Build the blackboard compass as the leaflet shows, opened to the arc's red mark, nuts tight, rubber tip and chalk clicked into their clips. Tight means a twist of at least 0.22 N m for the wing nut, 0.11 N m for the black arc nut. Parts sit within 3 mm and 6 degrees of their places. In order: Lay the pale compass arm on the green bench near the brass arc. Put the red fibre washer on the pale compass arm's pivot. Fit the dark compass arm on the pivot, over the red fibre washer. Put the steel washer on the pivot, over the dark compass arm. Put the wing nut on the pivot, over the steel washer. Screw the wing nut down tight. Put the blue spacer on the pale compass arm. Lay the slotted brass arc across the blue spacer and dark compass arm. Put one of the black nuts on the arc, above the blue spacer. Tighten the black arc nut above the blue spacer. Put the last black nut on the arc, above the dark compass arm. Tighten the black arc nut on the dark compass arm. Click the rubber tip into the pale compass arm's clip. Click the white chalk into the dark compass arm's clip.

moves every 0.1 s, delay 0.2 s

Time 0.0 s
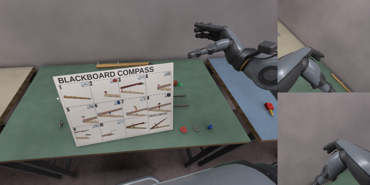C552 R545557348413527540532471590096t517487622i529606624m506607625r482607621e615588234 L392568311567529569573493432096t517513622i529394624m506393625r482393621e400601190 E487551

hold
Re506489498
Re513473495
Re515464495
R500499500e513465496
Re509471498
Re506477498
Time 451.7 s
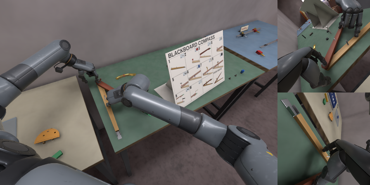C549 R470634352491583554404506474065t517489622i528598626m506544575r487540567e566591280 L430629386499600500405500469023t516481623i526427625m506457575r487460566e391574296 E519549

Rt503505501 L502502513500489500500i500500499
L506502512500489500500i500498500
L510502509500490500500i500496501
L513502506500491500500i500495501
L513502502500491500500i500494501
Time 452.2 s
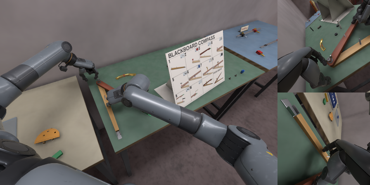C549 R470634353491583555404506474065t517490622i528598626m506544575r487540567e566591280 L430629392499600500413500450021t516481623i526431624m506457575r487460566e392574296 E519549

L513503498500491500500i501493501
L512503494500492500500
Rt504504501 L510503492500492500500i500494501
L507502490500492500500e491491490
L505502488500492500500
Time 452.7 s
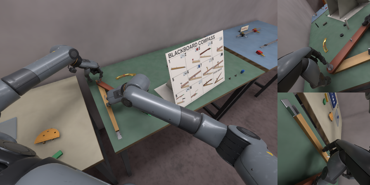C549 R470634352491583554404506474064t517490622i528598626m506544575r487540567e566591280 L436630390499600501424500435024t516481623i526425625m506457575r487460566e389573292 E519549

L502502488499492500500
L499502488499492499500i500501500
L496501489500492500500i500503500
L493501491500492500500i500504500
L493502494499493500500i499506500
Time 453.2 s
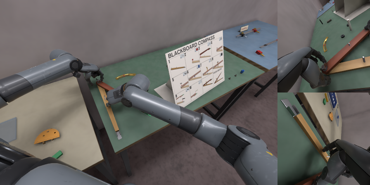C549 R470634352491583554404506474064t517490622i528598626m506544575r487540567e566591280 L437630383499600501435500424026t516481623i526420625m506457575r487460566e384568286 E519549

L493502497499495500500i499507500
L495502499500497500500i499508499
Li499508499
hold
L499501502i499505499
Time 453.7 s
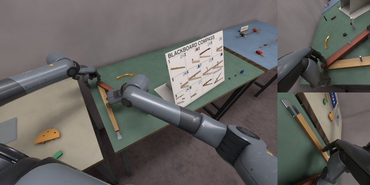C549 R470634352491583555404506474064t517490622i528598626m506544575r487540567e566591280 L434630381500600500441500419025t516481623i526424625m506457575r487460566e382566283 E519549

hold
hold
hold
hold
Li500502500
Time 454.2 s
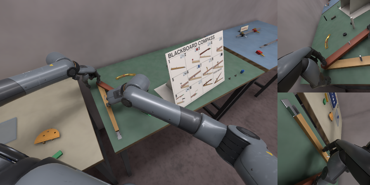C549 R470634352491583555404506474064t517490622i528598626m506544575r487540567e566591280 L434630381500600501441500419023t516481623i526428625m506457575r487460566e382566283 E519549

hold
L498501502500498500500i500501500
L496501502500496500500
L493501503499493500500
L490502506499491500500i500501500
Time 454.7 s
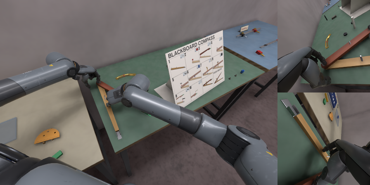C549 R470634352491583555404506474064t517490622i528598626m506544575r487540567e566591280 L433630381500600501443500418023t516481623i526427625m506457575r487460566e382566282 E519549

L491502509500489500500
L494502512500489500500i500499500
L499502514500489500500
L504502514500490500500i500496500
L508502511500490500500i500495500
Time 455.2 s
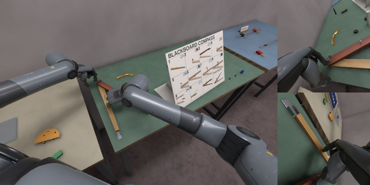C549 R470634353491583555404506474064t517490622i528598626m506544575r487540567e566591280 L430630385500600500460500408021t516481623i526430624m506457575r487460566e383568283 E519549

L510502509500491500500i501494500
L512502506500492500500i501494501
L513502503500492500500i501494501
L514502499499492500500
L514502497500492500500i500496500
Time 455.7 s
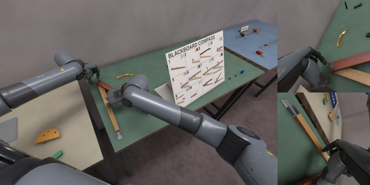C549 R471634352491583555404506474064t517490622i528598626m506544575r487540567e566591280 L435630388500600500476500403023t516481623i526426625m506457575r487460566e386574286 E519549

Rt504503501 L512502494500492500500
L510502491500492500500i500499500e500503498
L507502489499492500500i500502500
L504502488499492500500i500504500
L501501489500492500500i499505500
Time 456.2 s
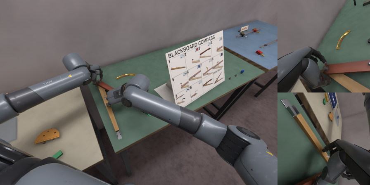C549 R470634352491583554404506474064t517490622i528598626m506544575r487540567e566591280 L441630384500600500491500400026t516481623i527421625m506457575r487460566e386577286 E519549

L497502489500492500500i499506500
Rt505504501 L495502491500492500500i499507500
L494502494499493500500i499509499
L494502498i499509499
Li499507499
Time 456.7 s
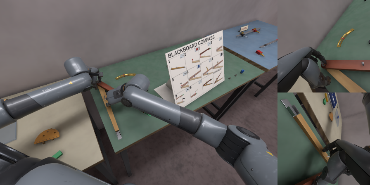C549 R470634352491583555404506474064t517490622i528598626m506544575r487540567e566591280 L440630379500600501505501400026t516481623i526422626m506457575r487460566e385578283 E519549

hold
hold
Li500501500
Li500500501
Li500499500
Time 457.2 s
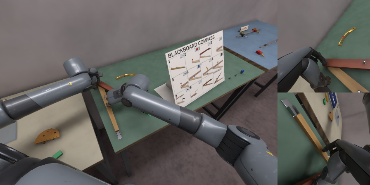C549 R470634352491583555404507474064t517490622i528598626m506544575r487540567e566591280 L439630379500600500507500400022t516481623i526429625m506457575r487460566e385578282 E519549

Li500499500
Li500498500
L499501502500499500500i500498500
Li500497500
hold
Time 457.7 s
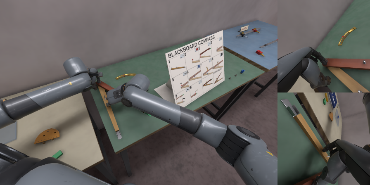C549 R470634352491583555404507474064t517490622i528598626m506544575r487540567e566591280 L439630379500600500507500400022t516481623i526429625m506457575r487460566e385578282 E519549

Li500496500
hold
hold
Li500496501
hold
hold
hold
Li500497500
hold
hold
Rt504503501
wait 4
L498502501
L496502500500498500500
L491502502500497500500
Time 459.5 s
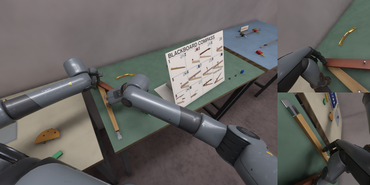C549 R470634352491583555404506474064t517490622i528597626m506544575r487540567e566591280 L439630379500600500507500400023t516481623i526426625m506457575r487460566e385578282 E519549

L488501506500496500500
L488501509499495501500
L492502512499495501500
L497503514500495500500
L500502515500495500500
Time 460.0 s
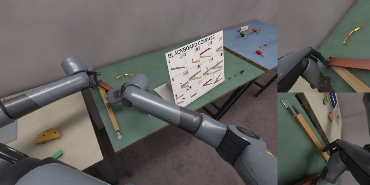C549 R470634353491583555404506474064t517490622i528597626m506544575r487540567e566591280 L434630381499600500514500401023t516481623i526427625m506457575r487460566e385578283 E519549

L504502514500496500500
L508502512500496500500
L511502509500496500500
L512501506500496500500
L513501502500497500500
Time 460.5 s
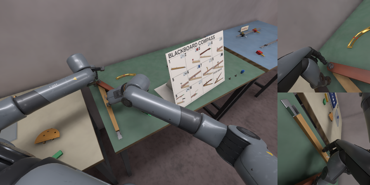C549 R470634352491583555404506474064t517489622i528597626m506544575r487540567e566591280 L437630387499600500522500402024t516481623i526425625m506457575r487460566e390582288 E519549

Ri499492501 L513501499500497500500
L513502496500496500500
L511501493499496500500i500501500
Rt504504501 L508501490499497500500i500503500
L504502489500497499500i500505500
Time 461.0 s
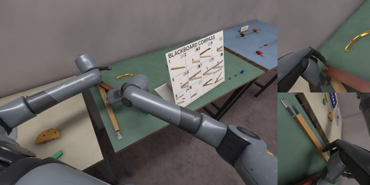C549 R470634352491583554404506474064t517489622i528597626m506544575r487540567e566591280 L443630385499600500529500404026t516481623i526421625m506457575r487460566e393585290 E519549

Ri499491502 L500502488500496499500e495498494
L497502489499496500500i499507499
L495502492499497501500i499508499
L493502495499497501500i499508499
R504511502499500498500i499491501 L494502498500498500500i499506499
